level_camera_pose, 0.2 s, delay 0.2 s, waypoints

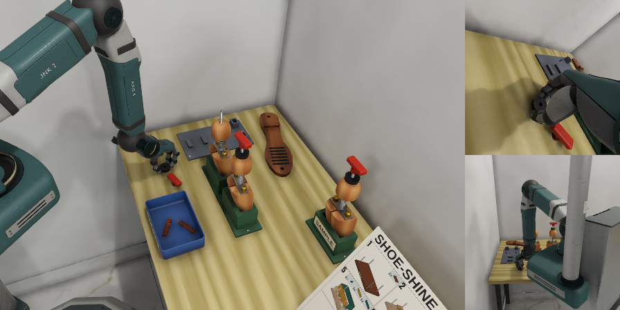R -186 912 886, 0 100 0, 60 0 80, 29, tips 15 24 124, 21 68 125, 4 68 125. Base. Camera 1687, 3 69 72, 100 -4 0
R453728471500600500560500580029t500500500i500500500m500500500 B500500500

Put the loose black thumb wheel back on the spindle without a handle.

R454722471500600500560500580014t501513497i500491498m501496499
